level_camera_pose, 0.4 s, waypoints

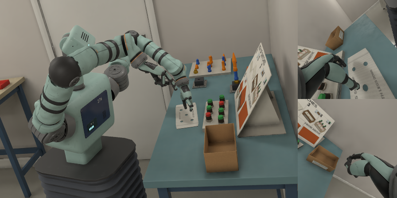R -56 499 1219, 0 100 0, 90 0 -44, 0, tips 27 65 80, 25 93 102, 5 33 53. L 38 776 1595, 0 100 0, -31 0 95, 33, tips 13 -9 107, 13 -72 95, 5 -37 62. Base. Camera 823, -8 39 92, 98 19 0
R486625555500600500590500456000t500500500i500500500m500500500 L510694649500600500469500595033t500500500i500500500m500500500 B500500500

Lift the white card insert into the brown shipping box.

L509695649500600500468500595033t499501489i500503497m500500499
